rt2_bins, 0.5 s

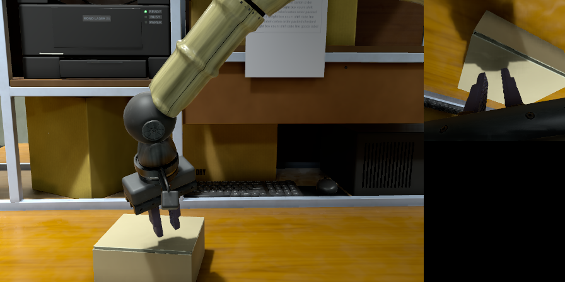R 582 360 112, 35 -22 -91, -5 97 -25, 22. Camera -58 581 388, 89 -43 -18, -44 -90 0

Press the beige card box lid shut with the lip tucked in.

0 128 129 130 128 128 128 204
